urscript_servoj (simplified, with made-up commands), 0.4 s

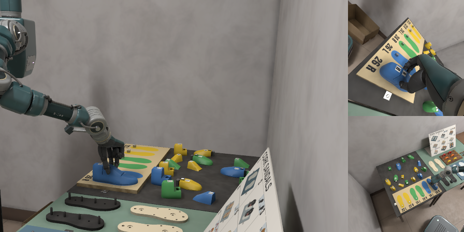R joints 14 70 -45 106 86 -36 -55, 419 -253 64, 14 -6 -99, 38 92 0, 30, tips 15 23 124, 24 69 125, 6 68 125, -10 42 56, -22 42 51. Torso joints 746. Base. Camera 428 -1431 511, 17 96 -21, 98 -17 4
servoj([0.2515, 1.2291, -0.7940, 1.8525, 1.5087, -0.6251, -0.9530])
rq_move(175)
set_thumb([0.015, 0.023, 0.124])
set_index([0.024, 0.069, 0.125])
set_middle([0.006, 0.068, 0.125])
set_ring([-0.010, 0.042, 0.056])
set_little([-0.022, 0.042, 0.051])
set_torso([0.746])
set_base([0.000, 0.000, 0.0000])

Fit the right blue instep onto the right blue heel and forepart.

servoj([0.2559, 1.2433, -0.7876, 1.8695, 1.5119, -0.6327, -0.9399])
rq_move(161)
set_thumb([0.015, 0.020, 0.124])
set_index([0.024, 0.072, 0.125])
set_middle([0.006, 0.071, 0.126])
set_ring([-0.011, 0.042, 0.056])
set_little([-0.022, 0.042, 0.050])
set_base([0.000, 0.000, -0.0001])
